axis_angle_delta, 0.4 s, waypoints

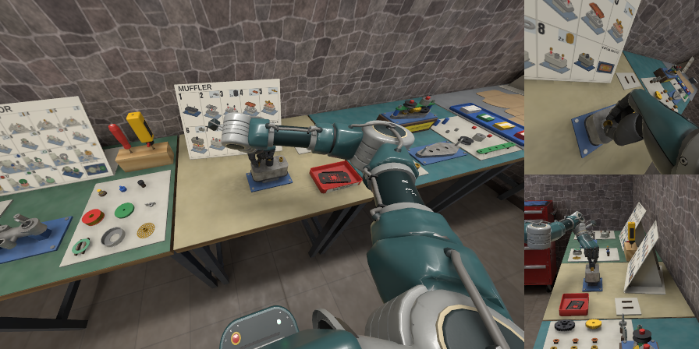R 560 -133 107, 1 1 -100, 64 -76 0, 0, tips 13 35 124, 17 57 125, 6 44 64, -10 41 57, -22 41 52. Base. Head -16 49. Camera 130 -24 547, 63 -18 -75, -28 -96 0

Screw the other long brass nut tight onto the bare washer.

position: 0.0 0.0 0.0; rotation: -0.05 0.08 -1.00 2.5; gripper: 0.0; thumb: 0.9 1.8 -0.6; index: 0.2 -1.6 -0.6; middle: 0.0 0.1 -0.1; ring: -0.1 0.1 -0.1; little: 0.0 0.1 -0.1
base: 0.0 0.0 0.0
head: 0.1 0.0
